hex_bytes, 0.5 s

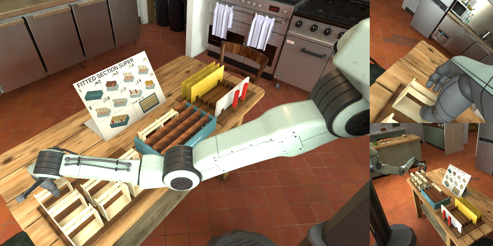R -447 747 445, -1 100 1, -76 -2 65, 44, tips 19 25 149, 31 87 150, 9 88 150, -13 49 79. Base. Camera 871, 2 69 72, 100 -2 0

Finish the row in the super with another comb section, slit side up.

800800800800800800C358008658007FA7938017FA7A2801800800800800800800
